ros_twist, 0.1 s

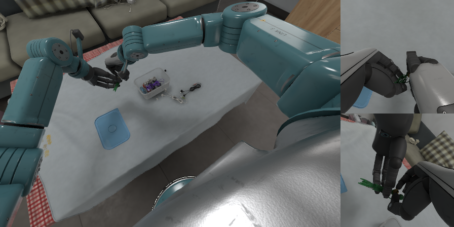R 711 -68 146, 7 7 -99, 89 44 9, 4, tips 17 33 106, 18 61 108, 6 43 74. L 690 -46 153, -25 -76 -60, -47 -45 76, 12, tips 14 -32 124, 20 -61 125, 4 -56 125. Camera 273 -35 566, 36 -25 -90, -56 -83 0

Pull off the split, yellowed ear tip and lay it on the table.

right_twist: {linear: {x: 0.000, y: 0.000, z: 0.000}, angular: {x: 0.00, y: 0.00, z: 0.00}}
right_gripper: {position: 0.000}
right_thumb: {thumb_x: 0.000, thumb_y: 0.000, thumb_z: 0.000}
right_index: {index_x: 0.000, index_y: 0.000, index_z: 0.000}
right_middle: {middle_x: 0.000, middle_y: 0.000, middle_z: 0.000}
left_twist: {linear: {x: 0.000, y: 0.000, z: 0.000}, angular: {x: 0.00, y: 0.00, z: 0.00}}
left_gripper: {position: 0.000}
left_thumb: {thumb_x: 0.000, thumb_y: 0.000, thumb_z: 0.000}
left_index: {index_x: 0.000, index_y: 0.000, index_z: 0.000}
left_middle: {middle_x: 0.000, middle_y: 0.000, middle_z: 0.000}
